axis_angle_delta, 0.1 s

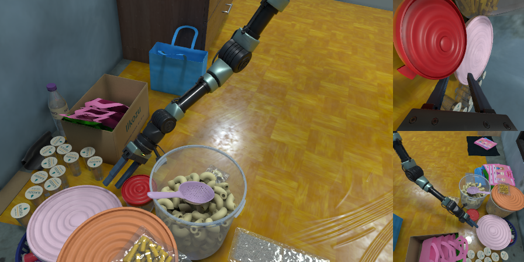R 639 106 83, 75 24 -62, 59 18 79, 44. Camera 656 654 800, -33 -65 -69, -91 40 7

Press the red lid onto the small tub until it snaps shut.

position: 0.0 0.0 -0.4
